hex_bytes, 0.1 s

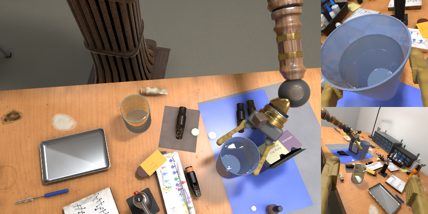R -412 516 489, 83 11 -54, -54 -5 -84, 100. L 194 769 164, -59 50 -63, -73 -1 68, 100. Camera 1774, -1 93 36, 100 1 0

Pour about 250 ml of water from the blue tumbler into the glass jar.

800800800800800800000800800800800800800000
